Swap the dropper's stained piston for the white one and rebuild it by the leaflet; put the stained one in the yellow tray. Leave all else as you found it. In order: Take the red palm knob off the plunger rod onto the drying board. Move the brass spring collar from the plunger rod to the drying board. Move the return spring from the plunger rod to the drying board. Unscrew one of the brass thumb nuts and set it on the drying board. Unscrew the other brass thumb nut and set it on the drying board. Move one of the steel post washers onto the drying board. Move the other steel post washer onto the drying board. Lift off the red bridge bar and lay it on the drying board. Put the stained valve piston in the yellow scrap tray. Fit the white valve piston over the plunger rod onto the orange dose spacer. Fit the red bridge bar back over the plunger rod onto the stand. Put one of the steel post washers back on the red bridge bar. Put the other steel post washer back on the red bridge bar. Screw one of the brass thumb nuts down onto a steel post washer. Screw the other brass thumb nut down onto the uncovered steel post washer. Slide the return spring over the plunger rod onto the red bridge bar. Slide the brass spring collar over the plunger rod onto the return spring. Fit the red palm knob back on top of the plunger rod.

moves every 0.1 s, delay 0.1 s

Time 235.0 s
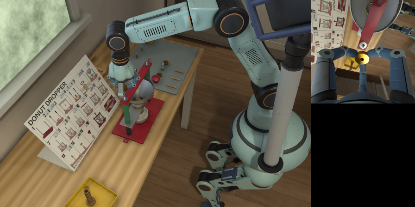C550 R471705440500600500583500445026t500477632i517509632m482510632e556626443

hold
R500501500
R500508500
R501514500i491494494m509495495
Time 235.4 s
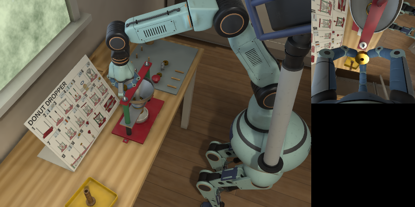C550 R470705440500600500584500445026t500477632i517509632m482510632e556626443

R501518500
R500518500
R500514500
R500510500
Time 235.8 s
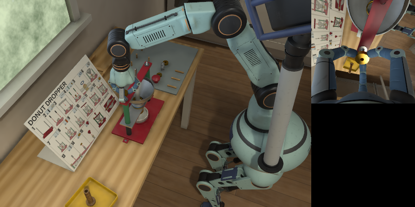C550 R471713440500600500584500445026t500477632i517509632m482509632e554627443

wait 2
R500500500
hold
R500501500
R500505500
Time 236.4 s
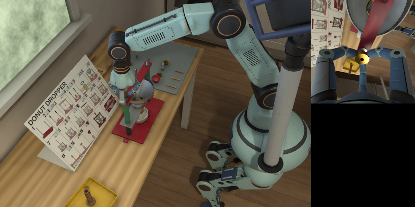C550 R471715440500600500584500445026t500477632i517509632m482510632e554627443

R500508500
R500506500
hold
hold
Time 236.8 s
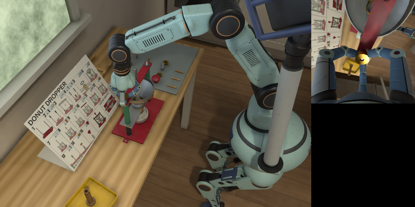C550 R471717440500600500584500445026t500477632i517509632m482510632e553628443

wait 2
R499500500500522500500
R499500500500543499500
R499500500500550499500
R499500500500551500500i491495494m508493495
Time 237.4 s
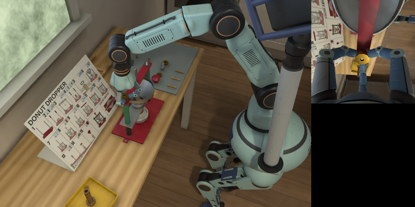C550 R471717440500600500562500422026t500477632i517509632m482510632e553628443

R499500500500551500500
R499500500499552499500
R498500501499552499500
R499500501500551499500
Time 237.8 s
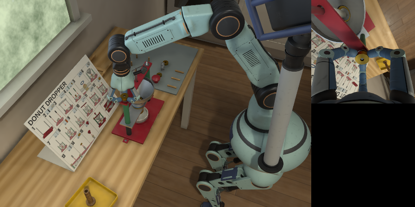C550 R470717440500600500499500400026t500477632i517509632m482509632e553628443

R499500501500551500500
R499500502500551500500
R500500502499552499500
R500500502499551499500
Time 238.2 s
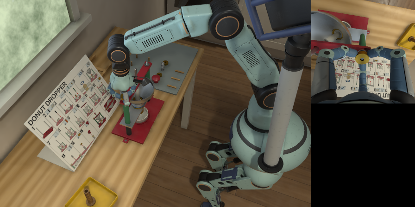C550 R470717440500600500423500436026t500477632i518509632m482509632e553628443

R500500502500551500500
R500500502500551500500
R501500502499551499500
R501500502499552499500
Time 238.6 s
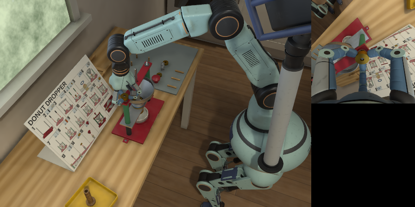C550 R470717440500600500400500508026t500477632i518509632m483509632e553628443

R501500501500551500500
R501500501500551500500
R501500501499551499500
R501500501499552499500
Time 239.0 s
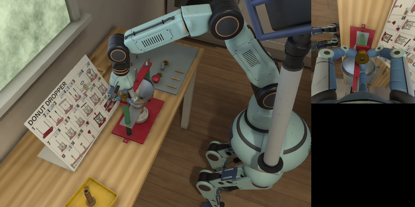C550 R470717441500600500435500576026t500476632i518509632m483509632e553628443

R502500500500551500500
R502500500500551500500
R501500500500552500500
R501500500500552499500
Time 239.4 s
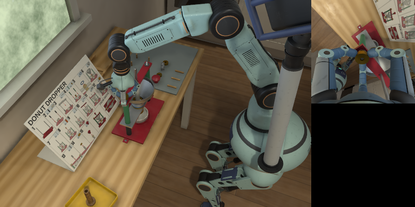C550 R470717441500600500506500600026t500476632i518509631m483509632e553628443

R501500499500552499500
R501500499500552500500t500505498i493496496m506496496
R501500499500551500500t500502499i497499499m502499499
R500500499500548500500t500499500i501500500m499500500
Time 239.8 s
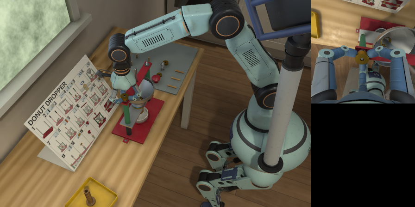C550 R471717441500600500575500566026t500476632i518509631m482509632e553628443

R500500499500530500500t500497500i503502500m497501500
R500500500500510500500t500496500i503502500m497501500
hold
Rt500500499i502501500m498502500
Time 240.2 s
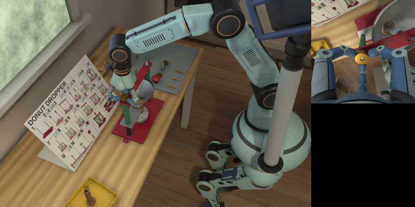C550 R471717440500600500596500526032t500473632i520510632m480510632e553627443

R500500500500496500500t500501500i502502500m498502500
R500500500500477500500
R500500500500456500500
R500500500500447500500i501501501m499501501
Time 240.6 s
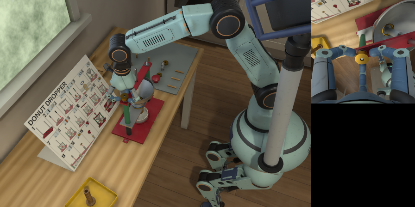C550 R471717441500600500592500540036t500473632i522512632m478512632e553627443

R499500500500445501500
R499500500500446501500m500501500
R500500500500445501500
R500500500500444500500
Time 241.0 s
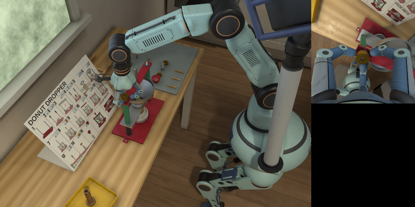C550 R471717441500600500534500594037t500473632i523513633m477513633e553628443

R500500500500445500500
R500500500500446501500
R500499500500445501500
R500499500500445501500
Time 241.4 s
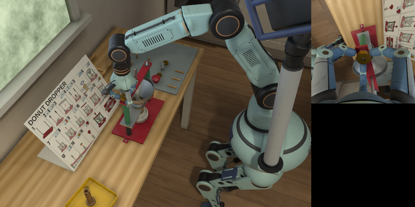C550 R471717441500600500453500589037t500473632i523513633m477513632e553628443

R500500500500445501500
R500500500501445500500
R500500500501445500500
R499500500500444501500
